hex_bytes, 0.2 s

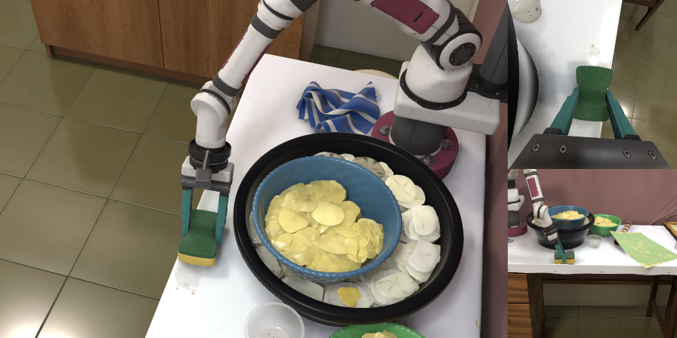R -53 922 629, -7 92 -39, -99 -1 17, 47. Camera 944, 3 76 65, 100 -4 0

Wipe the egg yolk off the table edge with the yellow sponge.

7D281376280E828805700
